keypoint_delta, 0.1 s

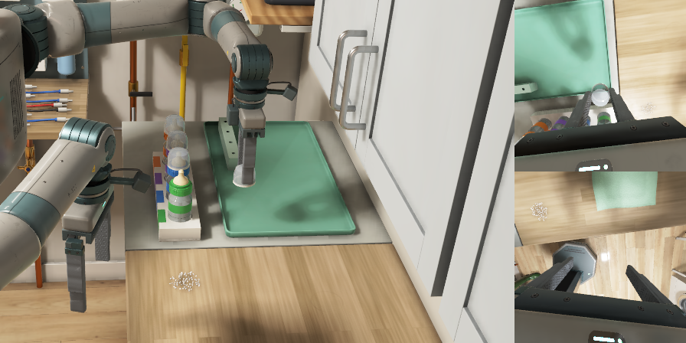R -213 870 1094, 0 100 0, -12 0 -99, 128. L 44 905 1539, 2 100 0, 18 0 -98, 44. Base. Camera 1052, 4 51 86, 100 -8 0

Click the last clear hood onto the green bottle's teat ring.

R500500500500500500500500500 L425475489496500505498500495 B500500500
